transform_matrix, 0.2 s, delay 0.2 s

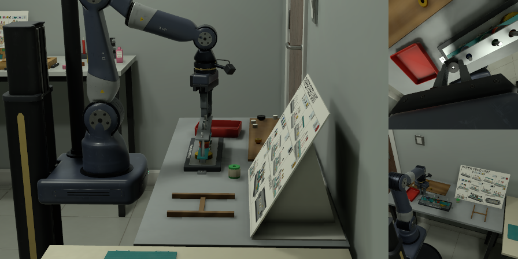R 372 5 105, 0 -1 -100, -25 -97 1, 27. Base. Camera 464 -1880 570, -7 96 -27, 100 6 -2
matrix: 0.969 -0.245 0.001 0.372 -0.245 -0.969 -0.007 0.005 0.003 0.007 -1.000 0.105; gripper: 0.027
base: 0.000 0.000 0.000

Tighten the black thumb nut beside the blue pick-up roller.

matrix: 0.547 -0.837 0.004 0.372 -0.837 -0.547 -0.003 0.006 0.005 -0.002 -1.000 0.104; gripper: 0.000
